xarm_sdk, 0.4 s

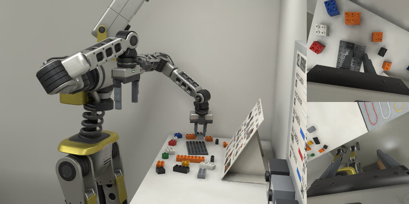R 270 -240 370, 0 0 -100, 0 -100 0, 110. L 288 531 57, -10 21 -97, 92 39 -1, 31. Base. Camera 934 -1532 687, -39 89 -21, 91 40 1
right.set_servo_cartesian([269.8, -240.4, 369.8, -180.0, 0.0, 0.0])
right.set_gripper_position(850)
left.set_servo_cartesian([288.3, 531.2, 57.5, -179.5, -13.4, 112.9])
left.set_gripper_position(236)
base.move(0.0, 0.0, 0.0)

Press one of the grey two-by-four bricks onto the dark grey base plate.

right.set_servo_cartesian([269.8, -239.9, 369.9, -180.0, 0.0, 0.0])
left.set_servo_cartesian([284.7, 528.2, 41.2, -179.4, -13.2, 113.0])
left.set_gripper_position(151)
base.move(-0.3, 0.0, 0.0)
